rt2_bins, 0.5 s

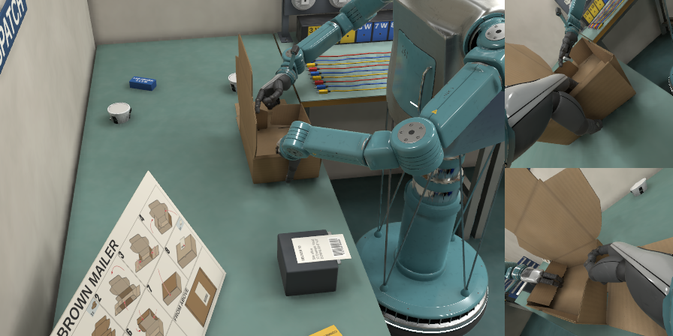R 440 -197 836, 1 98 -17, 97 -5 -22, 0, tips 33 78 94, 29 110 122, 6 40 64. L 491 36 781, 6 -11 -99, 7 99 -11, 40, tips 14 -20 124, 21 -76 125, 4 -75 125. Base. Camera 915 1273 1753, -21 -78 -59, -96 27 -1

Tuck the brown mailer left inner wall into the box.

0 128 128 128 128 128 128 255 128 128 128 128 128 127 128 128 128 127 127 129 128 128 128 193 129 124 126 127 129 127 128 128 128 128 128 128
